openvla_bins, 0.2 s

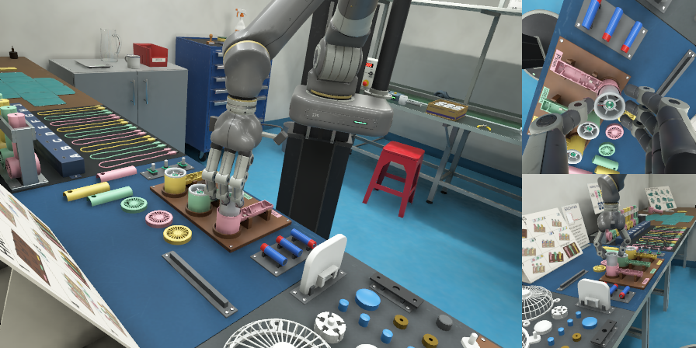R -62 32 825, -12 91 40, -33 34 -88, 52, tips 0 -37 176, 30 33 178, 0 38 178, -30 32 177. Base. Camera 502, 12 -90 -42

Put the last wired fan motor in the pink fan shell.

128 129 128 126 141 134 61 128 128 128 128 128 128 128 128 128 128 128 128 128 128 128
